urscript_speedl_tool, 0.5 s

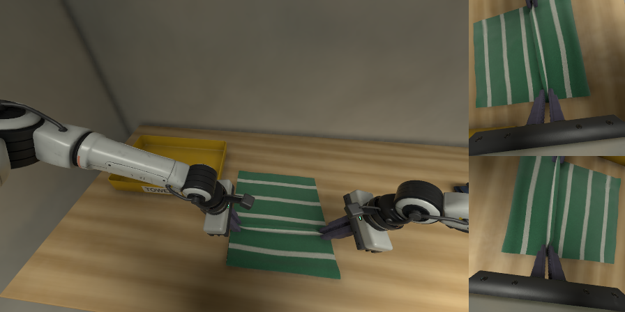R 269 541 221, -26 95 16, 11 -14 98, 7. L 6 541 246, 29 95 10, -12 13 -98, 10. Base. Head 6 45. Camera 1370, 0 70 71, 100 0 0

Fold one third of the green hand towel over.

speedl(in_tool([0.000, 0.012, 0.001, -0.02, -0.01, 0.01]), a=5) # right
rq_move(171) # right
speedl(in_tool([0.000, -0.014, -0.001, 0.02, 0.01, 0.01]), a=5) # left
rq_move(171) # left
set_base([0.000, 0.000, 0.000])
set_head([0.00, 0.00])
